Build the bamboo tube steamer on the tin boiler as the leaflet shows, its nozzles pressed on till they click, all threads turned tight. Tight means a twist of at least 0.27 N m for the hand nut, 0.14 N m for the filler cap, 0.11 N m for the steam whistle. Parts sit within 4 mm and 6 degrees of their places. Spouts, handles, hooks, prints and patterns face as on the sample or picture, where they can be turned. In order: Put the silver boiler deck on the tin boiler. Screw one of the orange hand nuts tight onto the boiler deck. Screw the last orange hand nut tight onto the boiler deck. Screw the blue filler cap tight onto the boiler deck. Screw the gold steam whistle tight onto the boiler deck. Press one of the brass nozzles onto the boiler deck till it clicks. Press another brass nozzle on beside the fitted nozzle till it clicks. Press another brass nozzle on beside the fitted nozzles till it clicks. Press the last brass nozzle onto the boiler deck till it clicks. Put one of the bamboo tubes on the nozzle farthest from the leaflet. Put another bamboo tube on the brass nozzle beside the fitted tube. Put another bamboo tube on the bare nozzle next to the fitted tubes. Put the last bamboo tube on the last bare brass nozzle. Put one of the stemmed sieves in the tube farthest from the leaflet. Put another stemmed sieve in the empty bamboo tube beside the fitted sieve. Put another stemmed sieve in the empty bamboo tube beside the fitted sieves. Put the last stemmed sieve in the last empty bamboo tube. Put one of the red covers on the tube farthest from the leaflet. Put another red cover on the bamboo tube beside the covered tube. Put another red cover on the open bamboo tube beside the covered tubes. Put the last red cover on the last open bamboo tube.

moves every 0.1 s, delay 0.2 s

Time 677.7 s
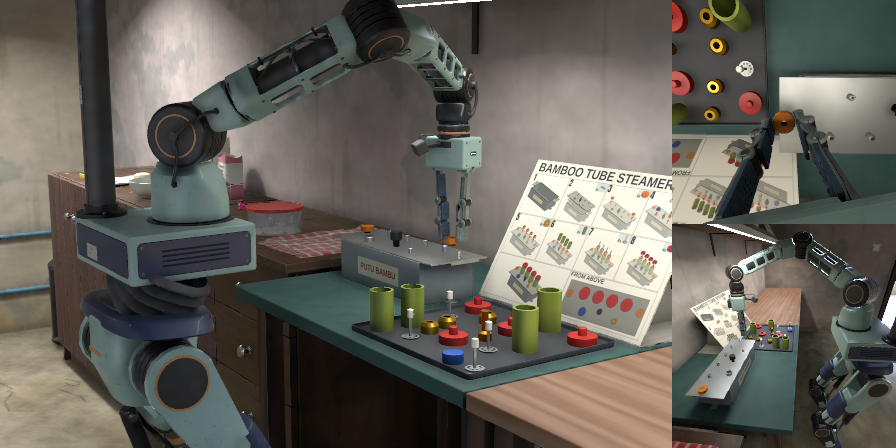C510 R556589730499600499426500567030e516492656

hold
hold
R500500500
R501502501
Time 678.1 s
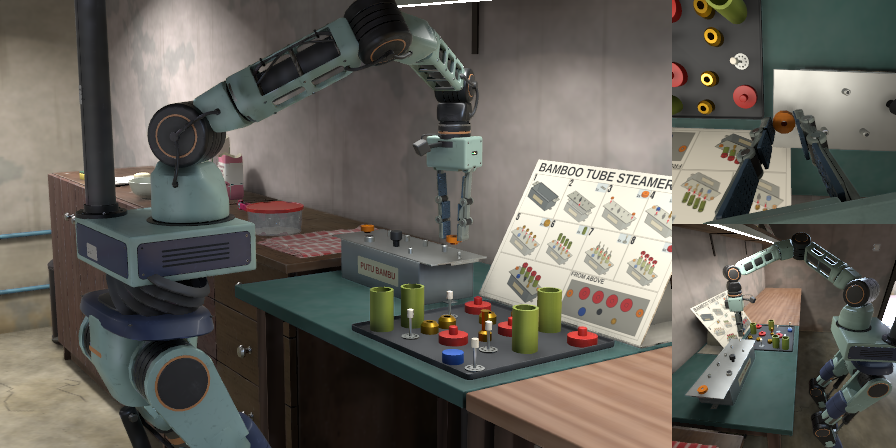C510 R556589732500600501425499567030e517493657

R503503502
R503504502
R503504502
R504504502
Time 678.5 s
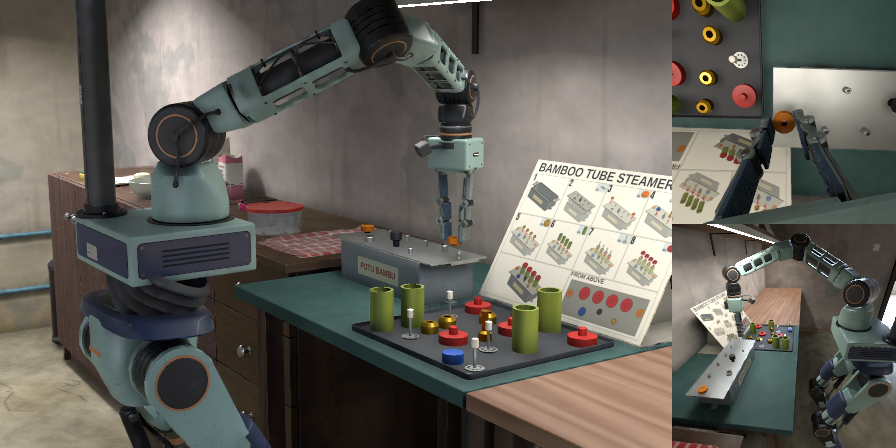C510 R557590733499600501426499567030e517494657

R504503502
R503504502
R502504502
R502504501
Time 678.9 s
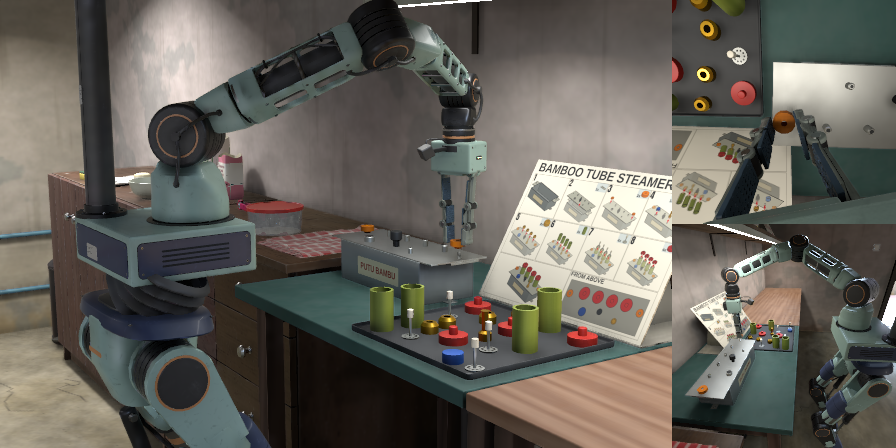C510 R559592734499600500425499567030e518495659

R501504500
R500505500
R499505500
R500505500
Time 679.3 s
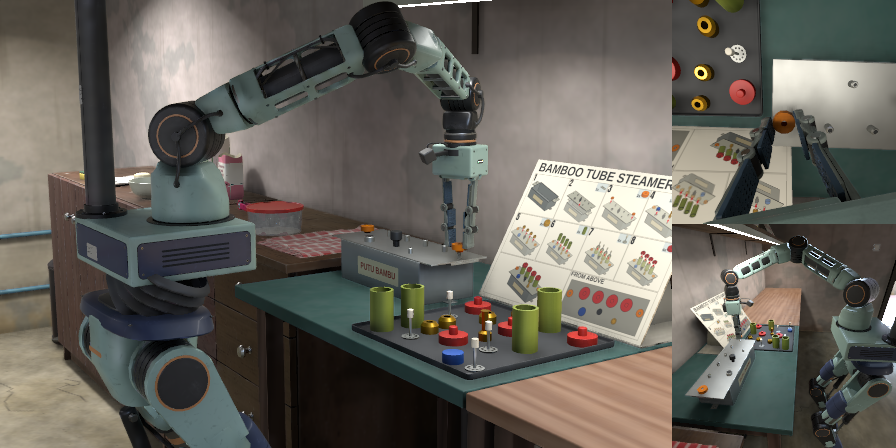C510 R559594734499600500426499567030e519497660

R500505500
hold
R500500500
hold
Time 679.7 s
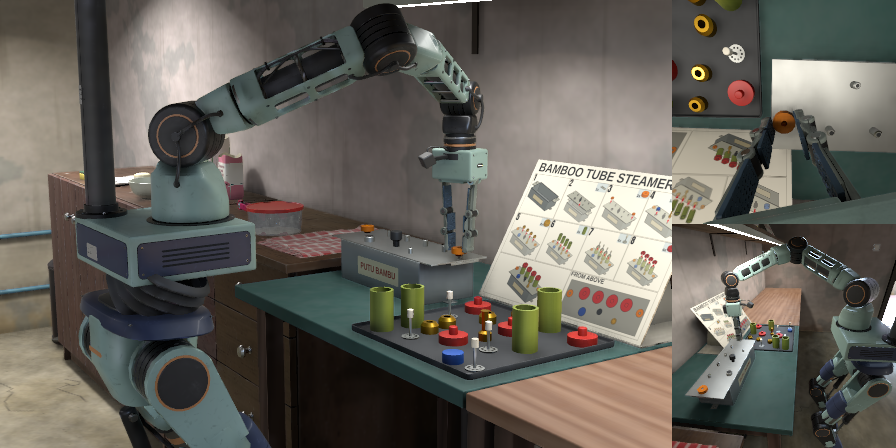C510 R559596734500600500426499567030e519497660

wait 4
R500500500500519500500
R500500500500538500500
R500500500499547500500
R500500500500552500500e495490509
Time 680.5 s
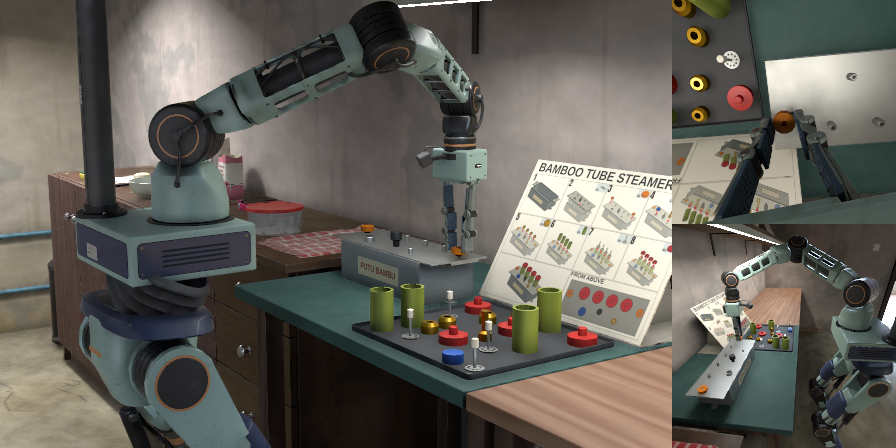C510 R559596734500600501441499580030e519496660

R500500500500554500500
R500500500499552500500
R500500500499540500500
R500500500500526500500
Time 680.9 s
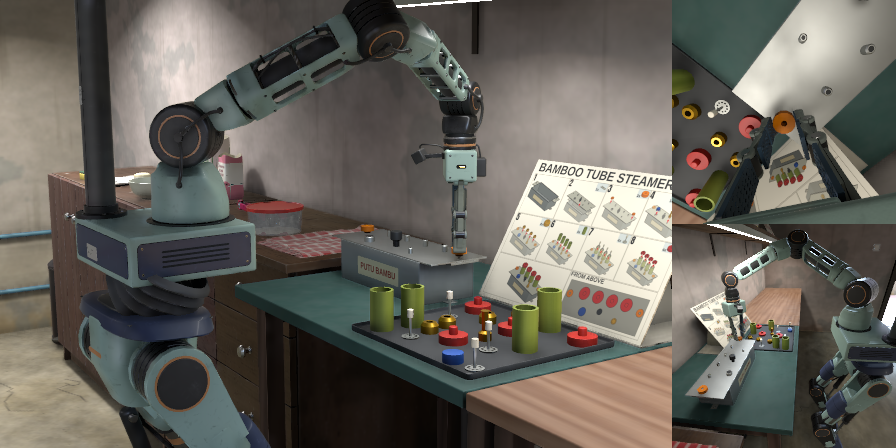C510 R559596734499600500514500599030e516491664

R500500500499519500500
R500500500499518500500
R500500500500518500500e500499501
R500500500499521500500
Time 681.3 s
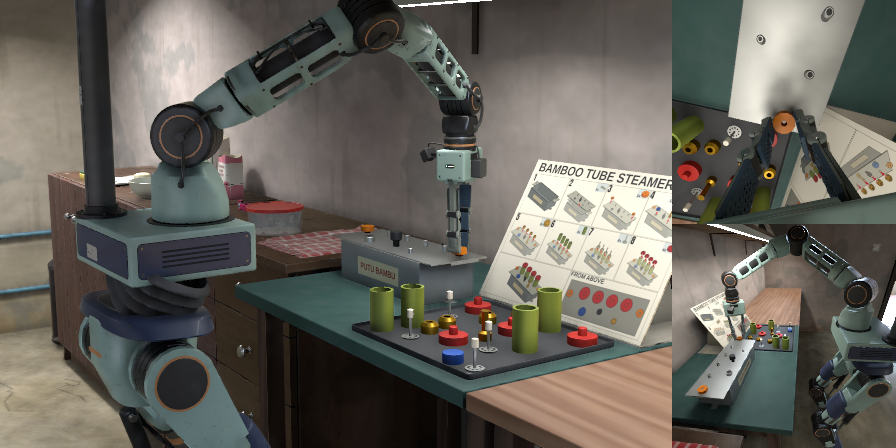C510 R559596734500600500552500585030e514488668

R500500500500533500500
R500500500500547500500
R500501500499554500500
R500501500499552500500
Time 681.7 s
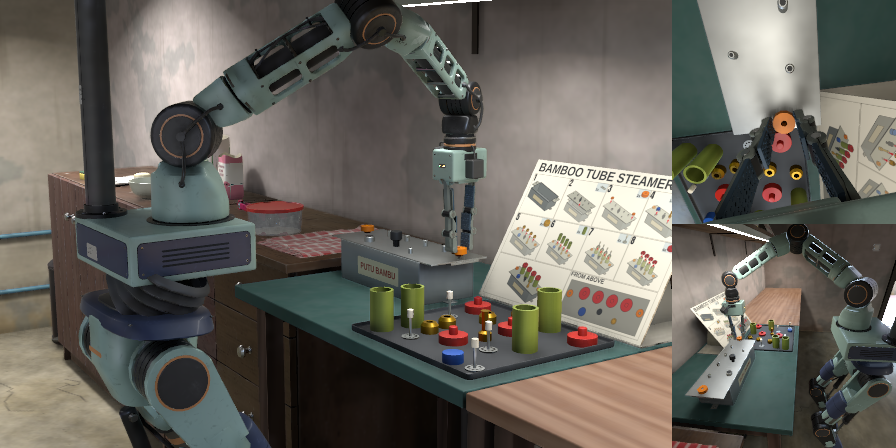C510 R559596734499600500584500555030e513486669

R500501500500538500500
R500501500500526500500
R500501500500519500500e499499502
R500501500500518500500
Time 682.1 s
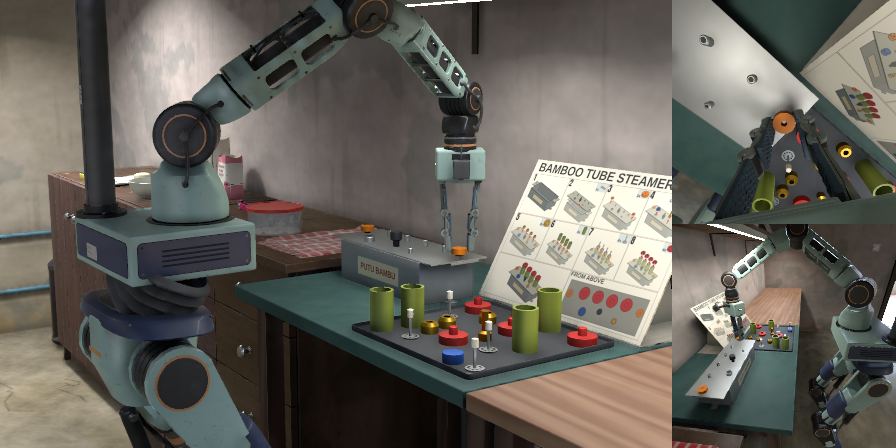C510 R559596734500600500600500491030e510482675

R500501500500518500500
R500501500499521500500
R500501500500533500500
R500501500500547500500
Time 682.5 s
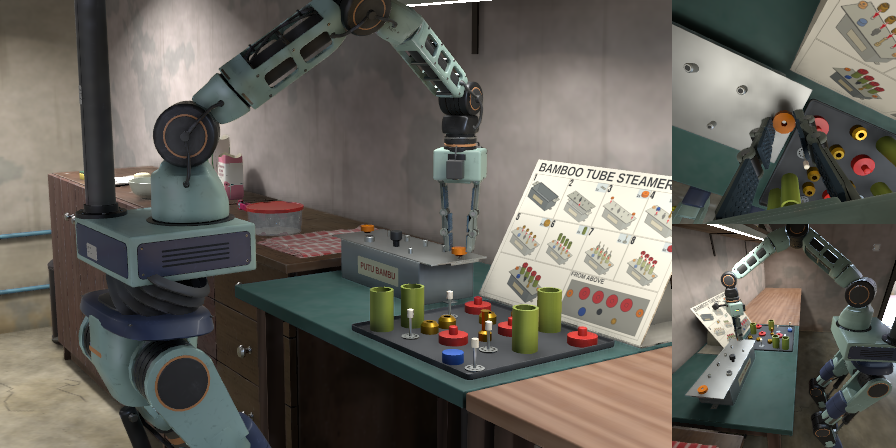C510 R559596734500600500593500463030e509481676

R500501500500553500500
R500501500499554500500
R500501500499554500500e493496512
R500501500500554500500
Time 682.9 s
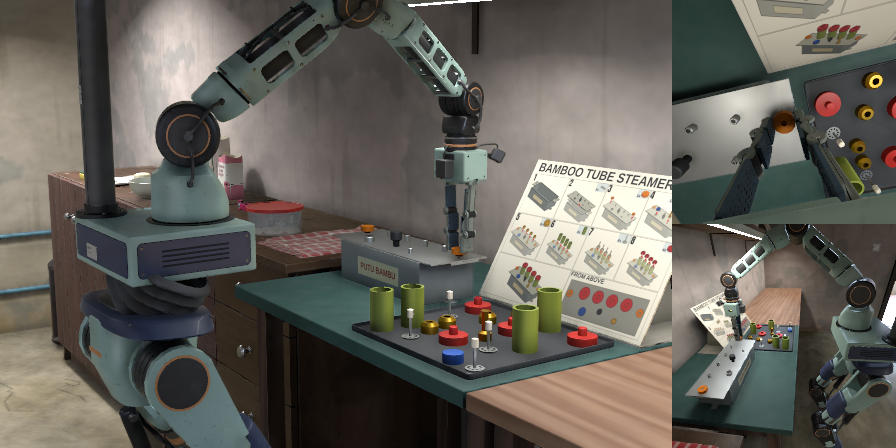C510 R560596734500600500546501411030e506479682

R500501500500555500500
R500501500499555500500
R500501500499556500500
R500501500499551500500
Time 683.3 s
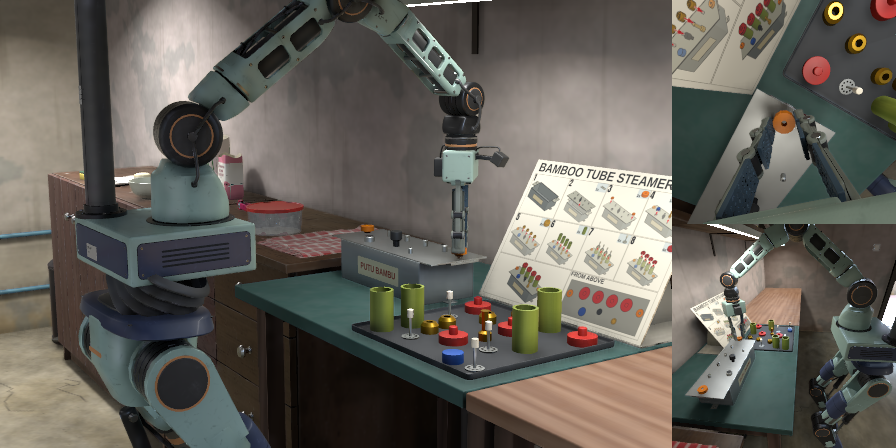C510 R560596734499600500465500406030e503477687

R500501500499538500500
R500501500499525500500
R500501500499519500500
R500501500499518500500
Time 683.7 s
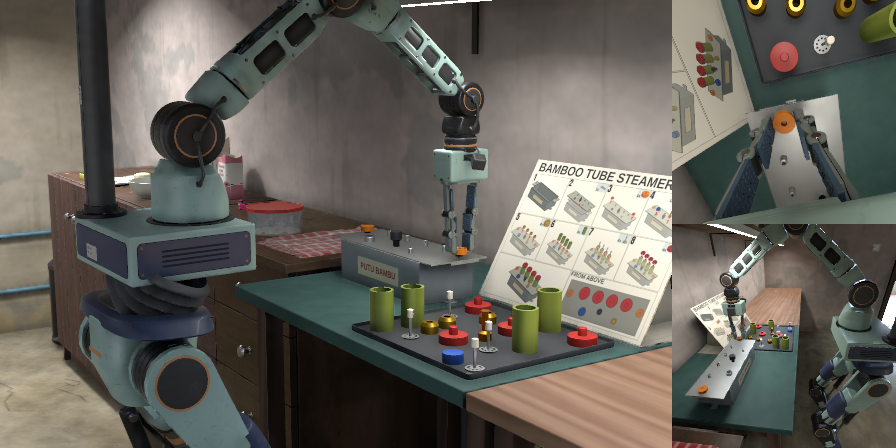C510 R560596734500600500415500448030e499475694

R500501500500518500500
R500501500500520500500e499500502
R500501500499533501500
R500501500500547501500
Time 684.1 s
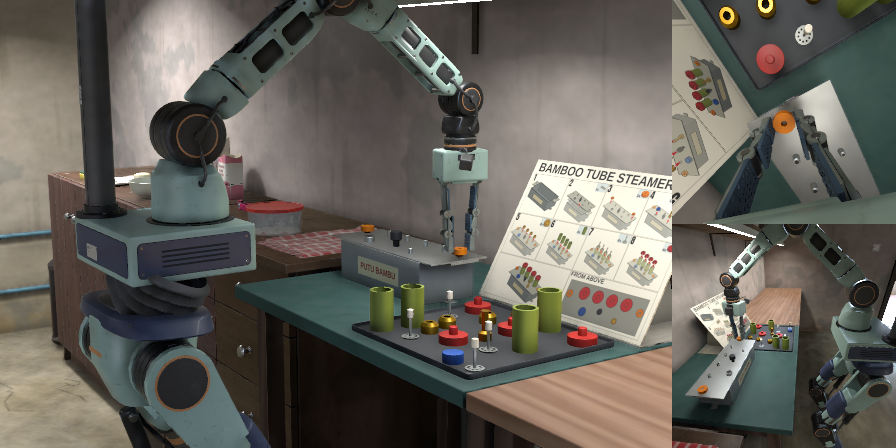C510 R560596734500600500403500474030e497475696

R500501500499554500500
R500501500499551500500
R500500500500537500500
R500500500500523500500
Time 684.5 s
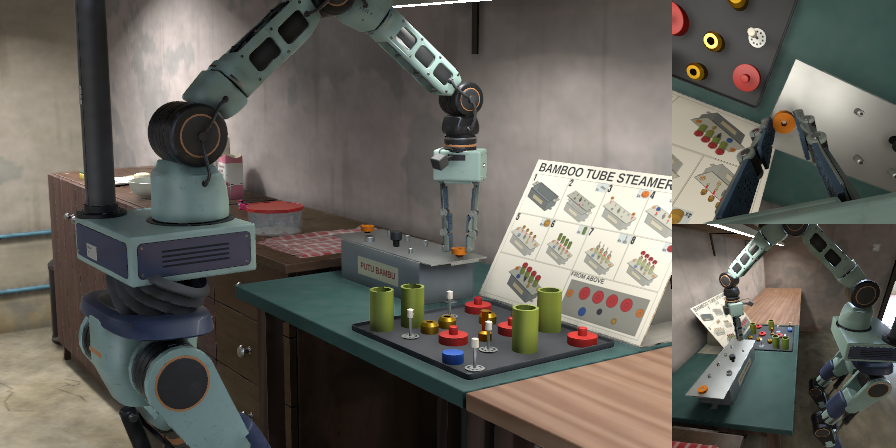C510 R559596734500600500409500543030e495475701

R500500500499516500500
R500500500500515500500
R500500500500514500500
R500500500500513500500
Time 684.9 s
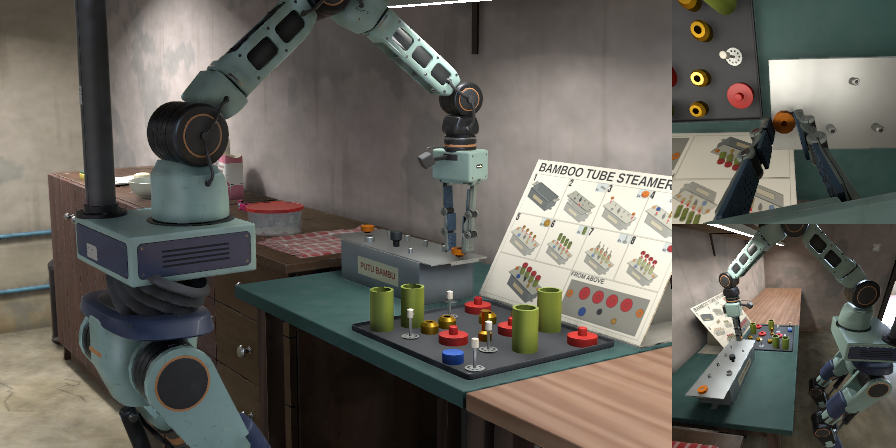C510 R559596734500600500431500572030e493476705

R500500500500508500500
hold
hold
R500501500500480500510
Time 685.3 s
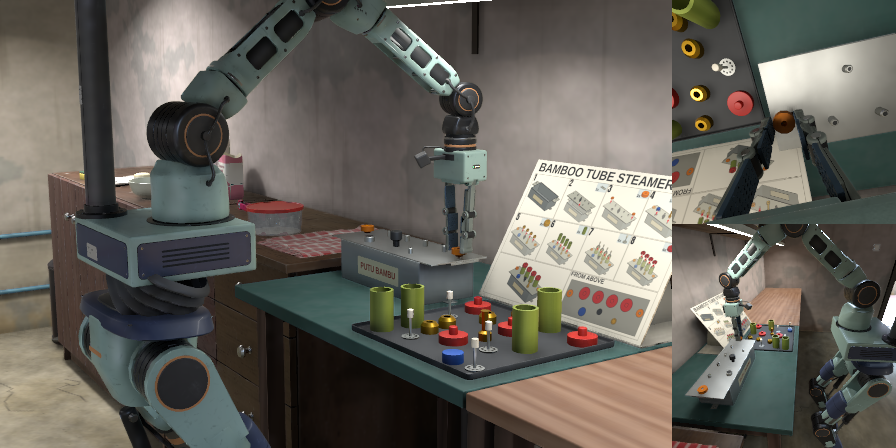C510 R559596734500600500443500582030e492476706

R500501500500459500509
R500501500501450500500
R500500500501446500500
R500500500500446500500
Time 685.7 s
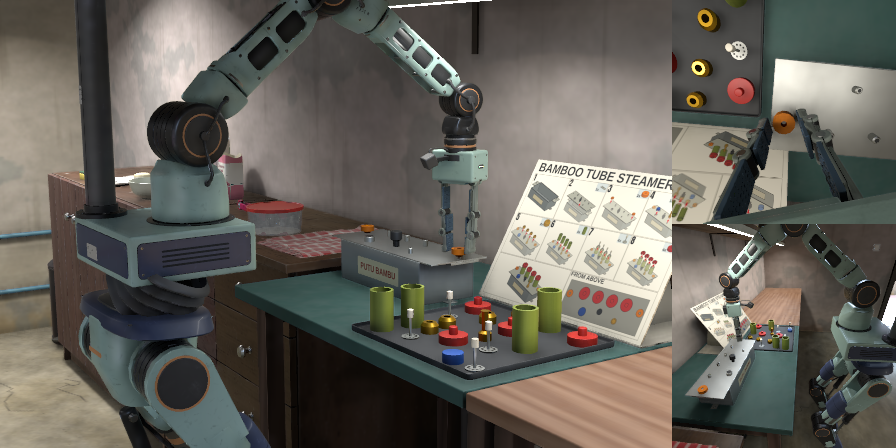C510 R559596734500600500415500553039e493476704

R501500500500446500500
R501500500500446500500
R500500499501446500500e510500482
R499501500501446500500
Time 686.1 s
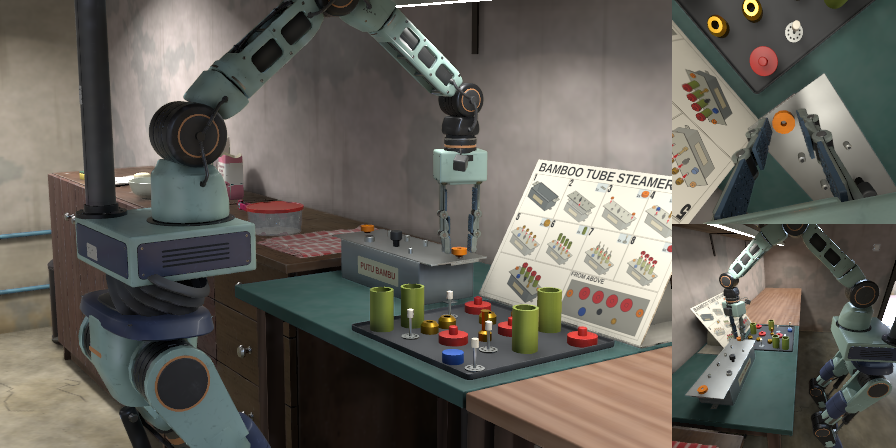C510 R560596734500600500404500473039e497475698

R500501500500446500500
R500501501500446500500
R500500500500446500500
R500501499500445500500e510505482
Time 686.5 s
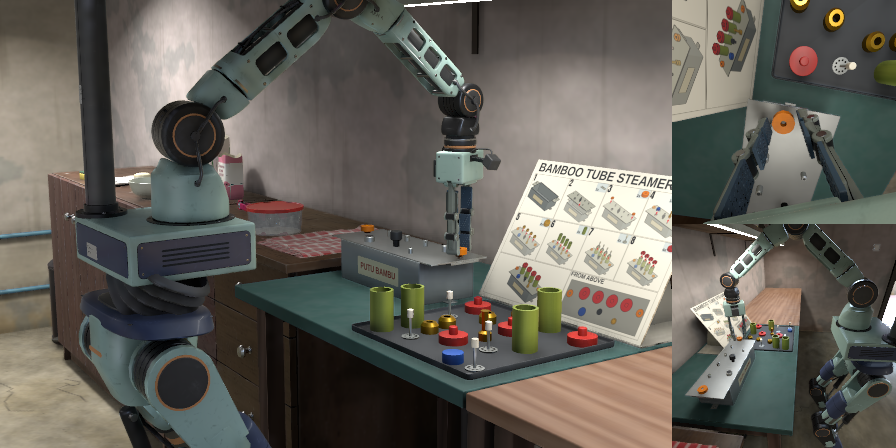C510 R559596734500600500455500411039e500476691

R500501500500445500500
R501500500501446500500
R500500500500445501500
R500501500500446500500
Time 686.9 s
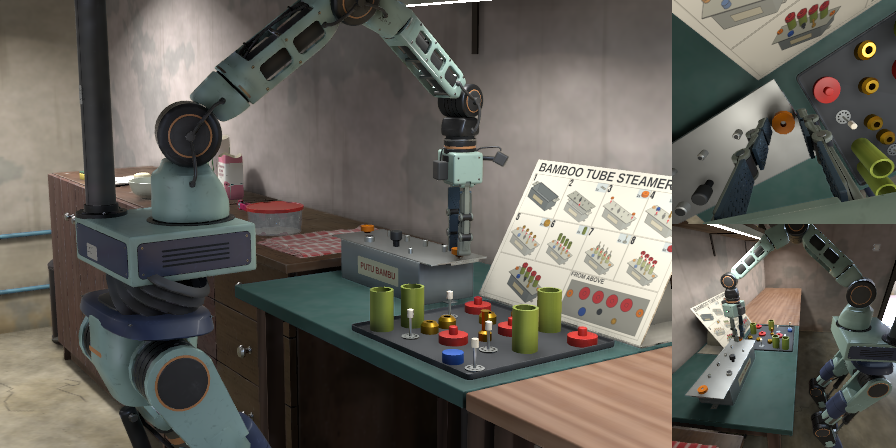C510 R559597734500600500536500407039e504478685

R500501501500446500500
R499501500500445500500
R500501500500446500500e510510484
R500501500500446500500
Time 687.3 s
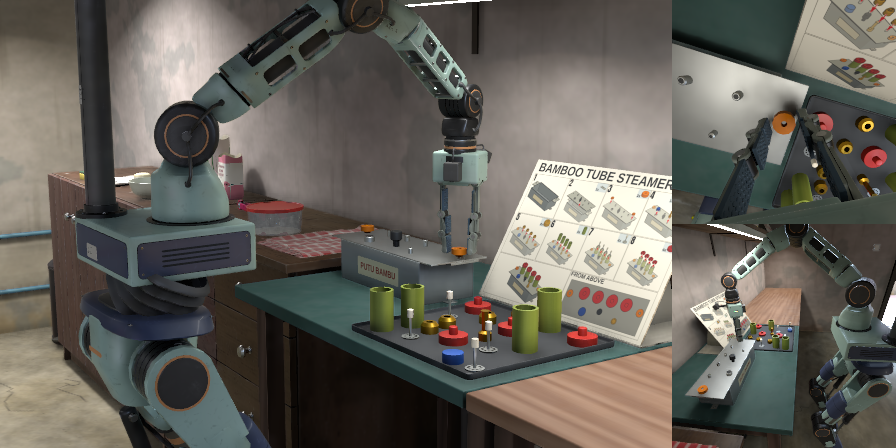C510 R559597734499600500593501464039e508480679

R501501500500445500500
R500500500500446500500
R500500500500447500500
R500501500500446500500
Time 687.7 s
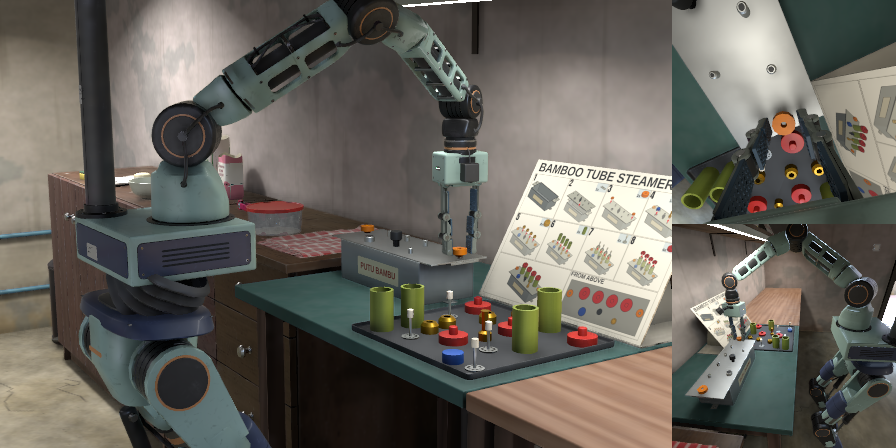C510 R559597734500600500589500545039e512485672

R500501500500445500500e509514486
R500501500500445501500
R501501499500446500500
R500501500500446500500
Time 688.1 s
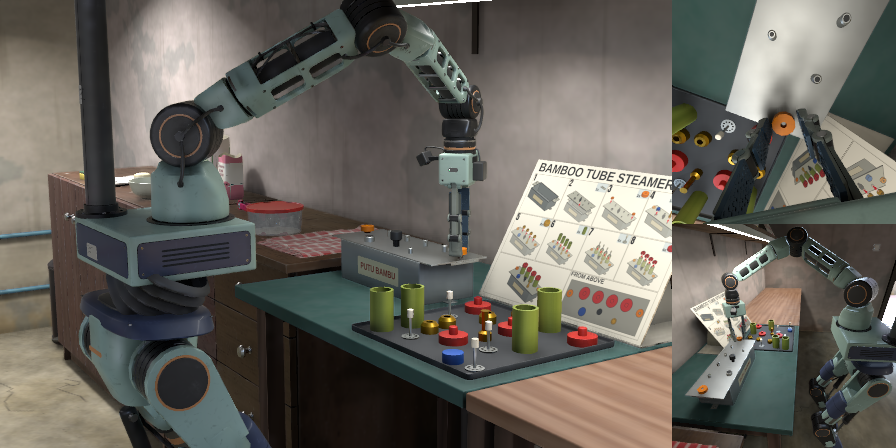C510 R559597734500600500527500596039e515489667

R499501501500446500485
R500500500500448500500e506514490
R500500500500458500500
R500500500500492500500
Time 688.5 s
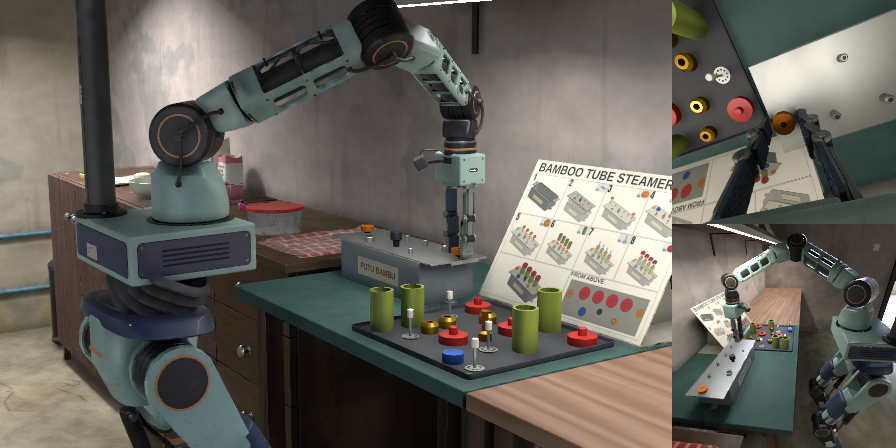C510 R559598734500600500448500585034e518495663

R500500500500529500500
R500500500500547500494
R500500500500554500500e495489508
R500500500500555500500
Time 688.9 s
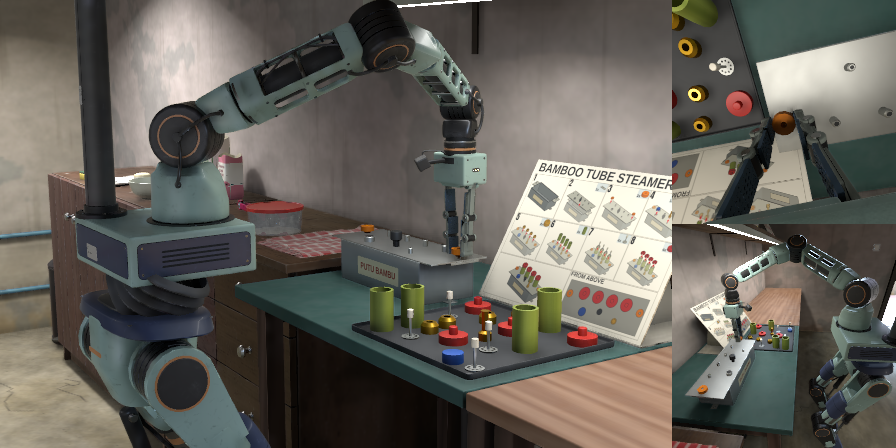C510 R559598734500600500452500588030e518496662

R500500500500555500500
R500500500500555500500
R500500500500555500500
R500500500500555500500e494490510
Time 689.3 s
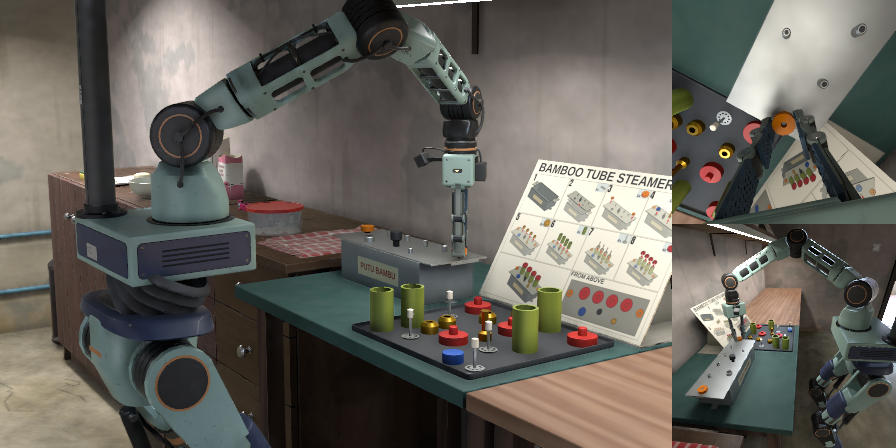C510 R559598734499600500532500595030e516491666

R500500500500555500500
R500500500500555500500
R500500501500555500500
R500500501500554500500e492492512
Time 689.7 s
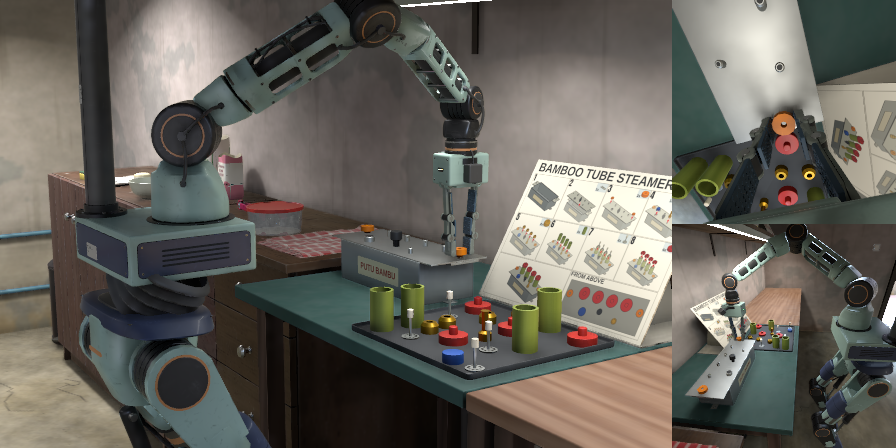C510 R559598734499600500592501539030e513486671

R500500501500555500500
R500500501500555500500
R501500501499555500500
R501500501499554500500e493494513
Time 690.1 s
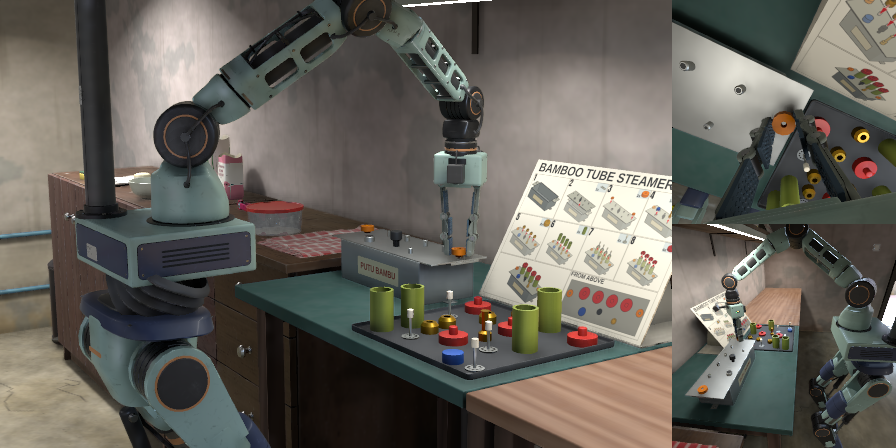C510 R559598734499600501591501458030e509482677

R501500501500553500500
R501500501500554499500
R501500501500554499500
R501500500500555500500
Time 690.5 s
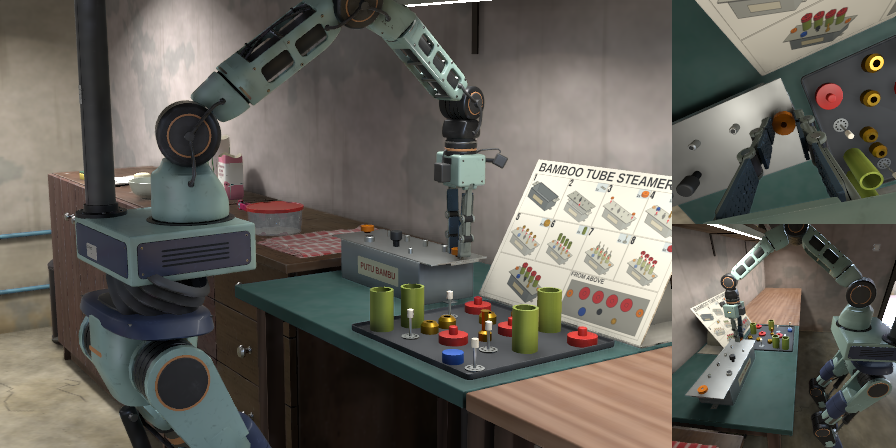C510 R559598734499600500530501405030e506479683

R501500500499554500500
R501500500499555500500
R501500500499556500500e492498514
R501500500499555500500
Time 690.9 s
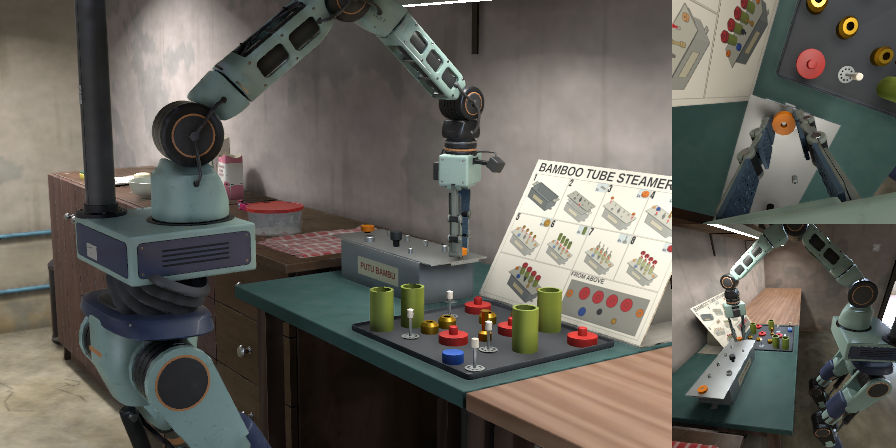C510 R559598734499600501450500413030e502477690

R501500500499555500500
R501500500499554500500
R501500500499555501500
R500499500499554501500
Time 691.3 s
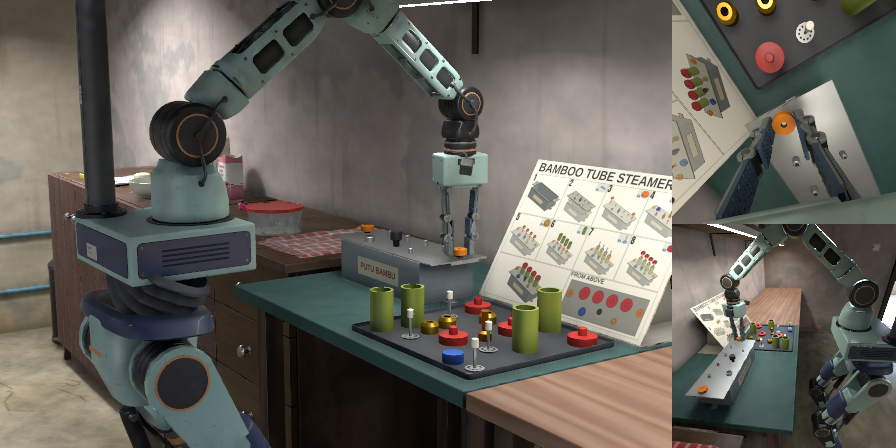C510 R559598734500600501402500480030e498476697

R500499500499553501500e494502513
R500499500499552501500
R500499500499546501500
R500499500500527501500
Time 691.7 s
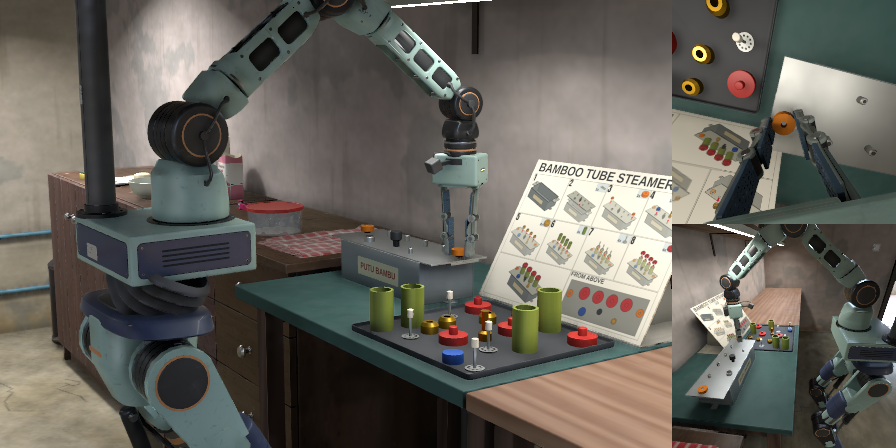C510 R560598734500600500419500558030e494476703

R500499500500509500500
hold
hold
hold
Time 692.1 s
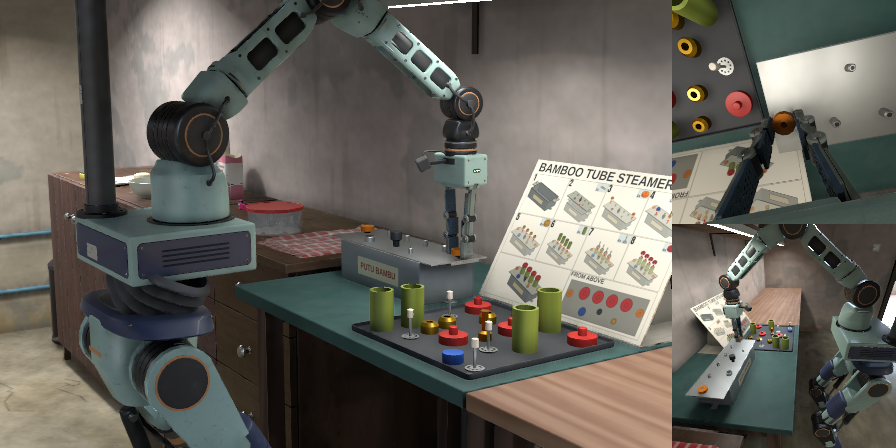C510 R560598734500600500443500582030e493477707

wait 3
R500498500
hold
hold
R500498500500480500510
R500498500501460500509
R499499500501450500500
R499501499500447500500
R500501500500446500500
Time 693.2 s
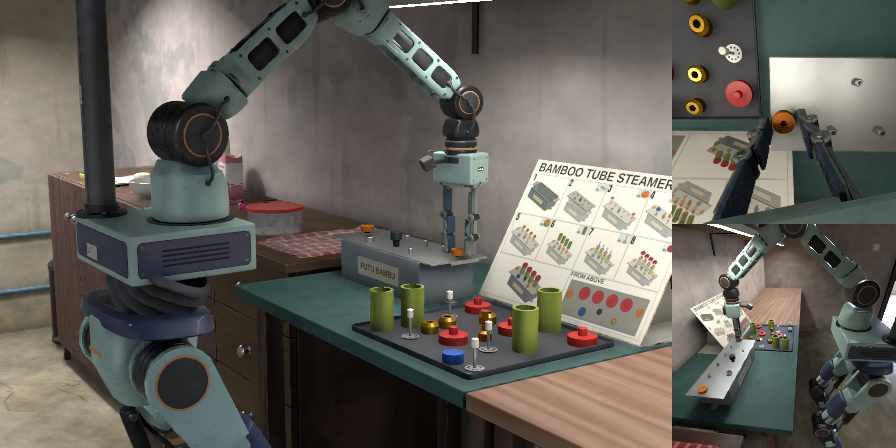C510 R560597735500600500421500561039e494476705

R500501500500445500500
R500501500500445500500
R500500500500446500500
R500500500501445500500
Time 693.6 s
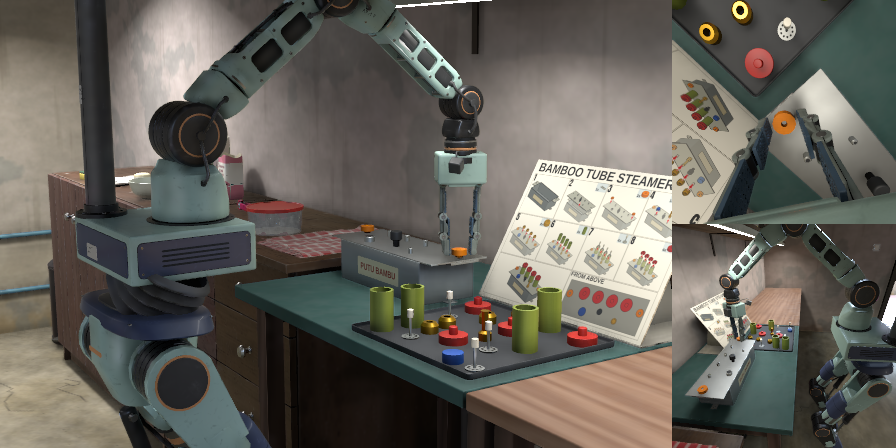C510 R560597734500600500401500484039e497476699

R500500500501445500500
R500500499500445500500
R500500500500446500500e510504483
R500500500500445500500
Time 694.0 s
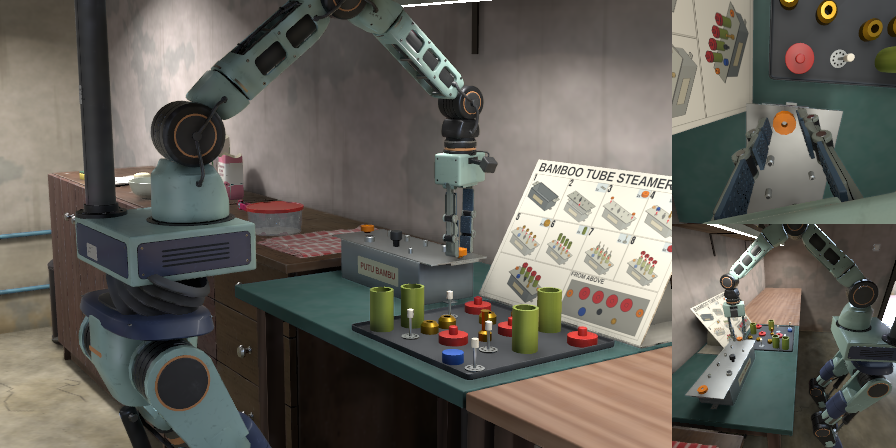C510 R560597734500600501446501416039e500476693

R501500499500446500500
R500500500500446500500
R500500500500446500500
R500501500500445500500
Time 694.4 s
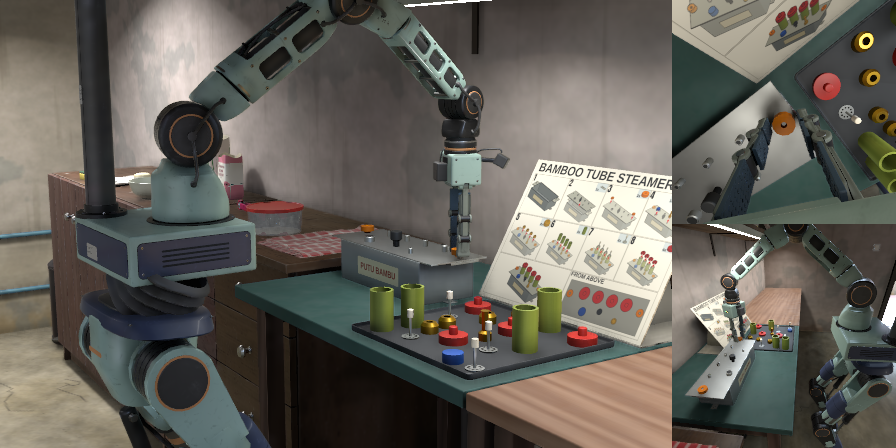C510 R560597734500600500526500403039e504478686

R500500500500446500500e510509484
R500500500500445500500
R500500500500446500500
R500500501500446500500
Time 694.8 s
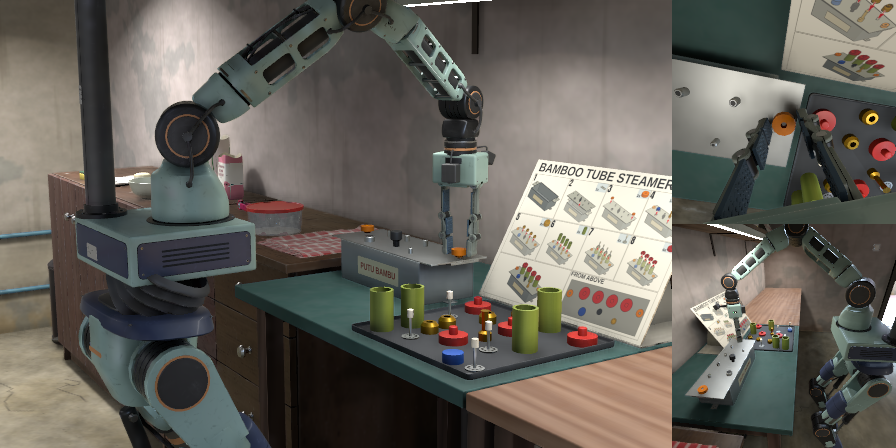C510 R560597734500600500589500455039e508481679

R500501500500446500500
R500500500500446500500
R500500500500446500500e510512486
R500500500500445500500
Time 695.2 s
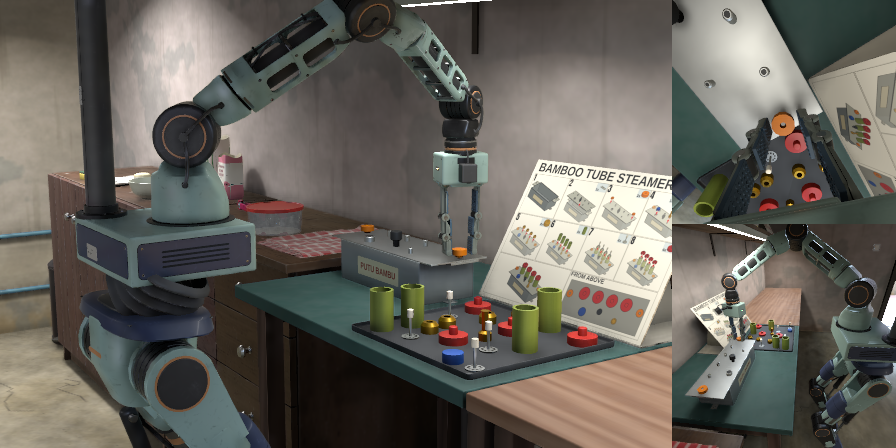C510 R560597734500600500594500535039e511484674

R500501499500445500500
R499501500500444500500
R500500500500445500500
R500500500500446500500e507513489
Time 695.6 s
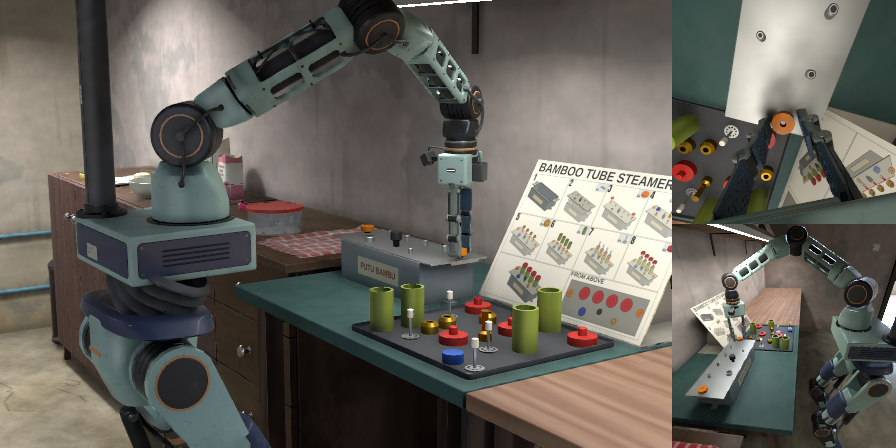C510 R560598734500600500537500593039e515489668

R500500500500447500485
R500500500500449500500
R500500500500458500500
R500500500500493500500e502504498
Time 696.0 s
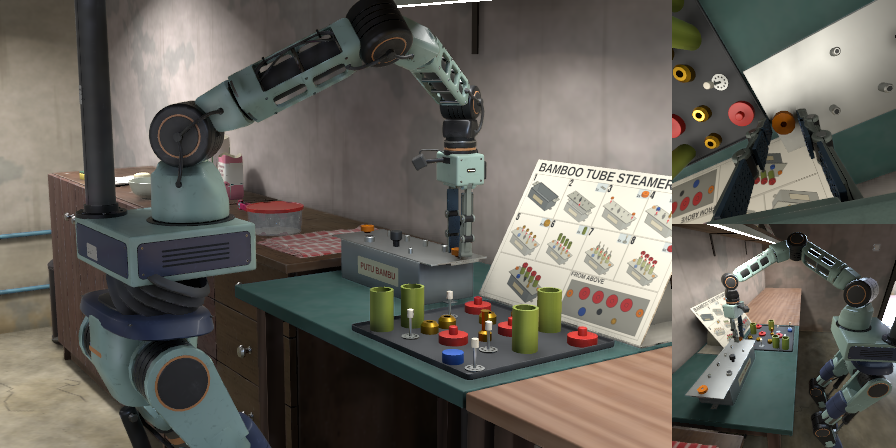C510 R559598734500600500456500590037e518494663

R500500500500529500500
R500500500500548500500
R500500500500554500500
R500500500500554500500e495490510
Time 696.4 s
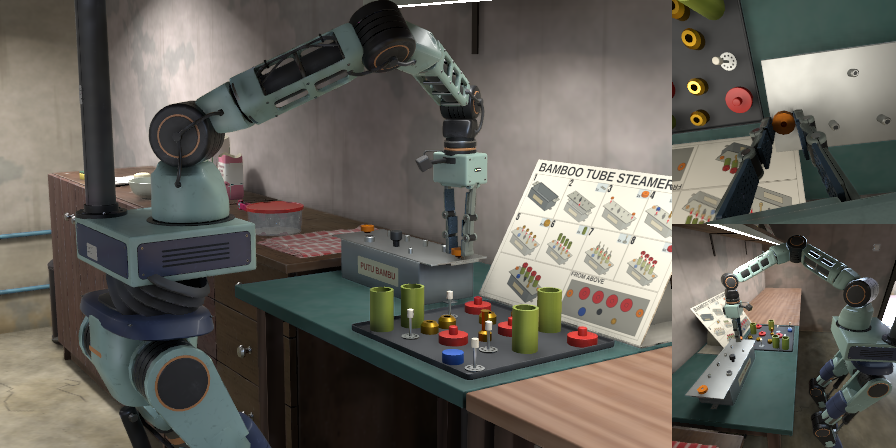C510 R559598734500600500444500583029e518495662

R500500500500554500500
R500500500500555500500
R500500501500555500500
R500500501500555500500
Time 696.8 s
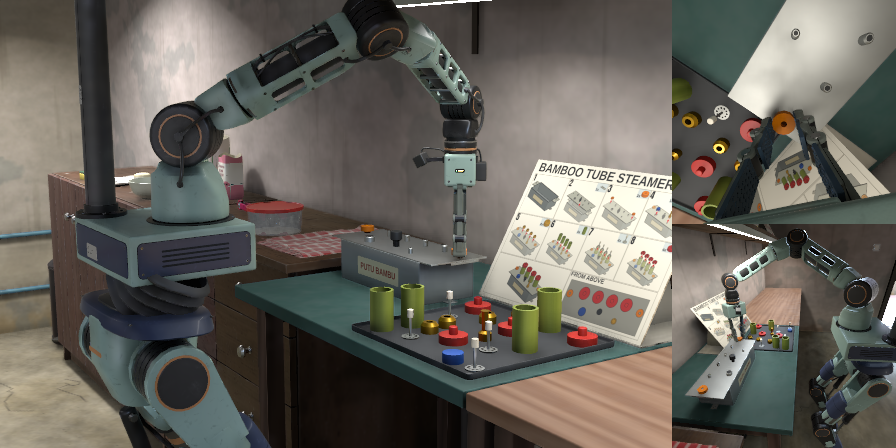C510 R560598734500600500523500597029e516490667

R500500501500555500500e494491511
R500500501500555500500
R500500501500555500500
R500500501500555500500
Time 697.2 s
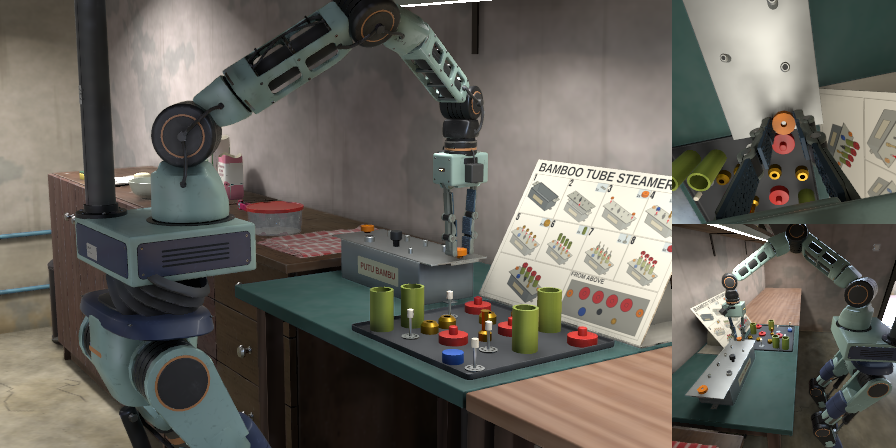C510 R559598734499600500588501548029e512485672

R501500501500554500500
R501500501500554500500
R501500501500555500500e493495513
R501500501500554500500
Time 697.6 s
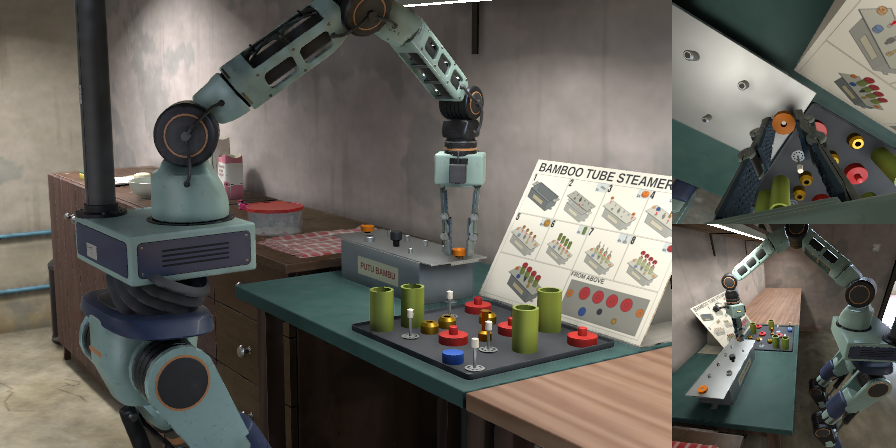C510 R559598734499600500595501468029e509481678

R501500501500555500500
R501500501500554500500
R501500501500554500500
R501500501500555500500
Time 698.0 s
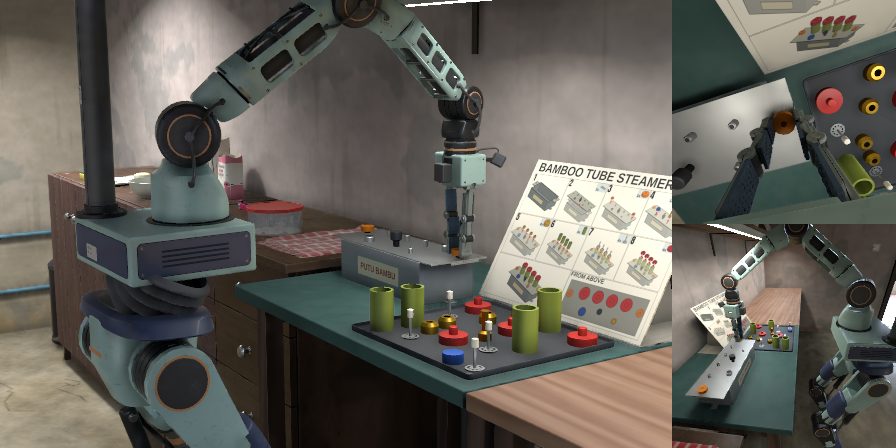C510 R559598734500600501538501408029e505478685

R502500501500555500500e494498513
R502500501500554500500
R501500500500555500500
R501500500499555500500
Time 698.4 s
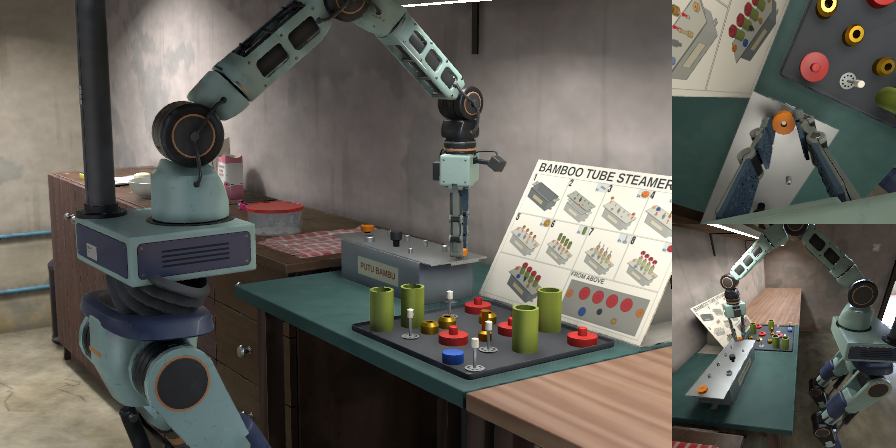C510 R559598734500600501458500409029e501477691

R501500500499554500500
R501500500500555500500
R501500500499554501500
R501500500499555501500e494502513
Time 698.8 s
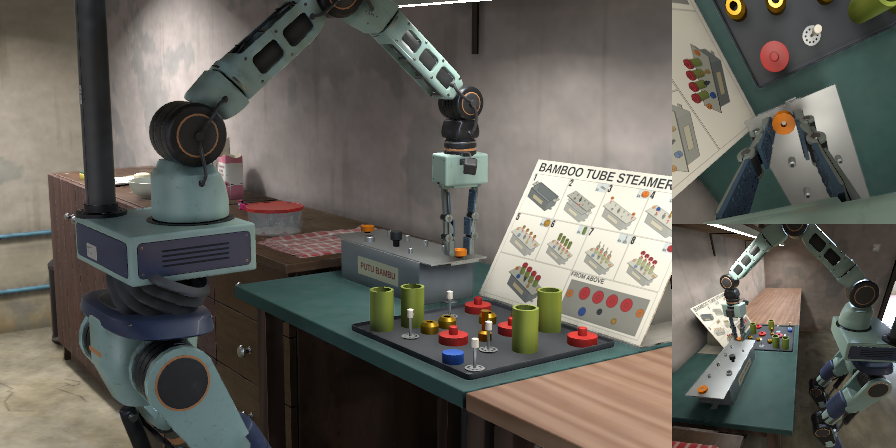C510 R559598734500600501404500471029e497476698

R500500500499554501500
R500500500500552501500
R500500500500546501500
R500500500500527501500
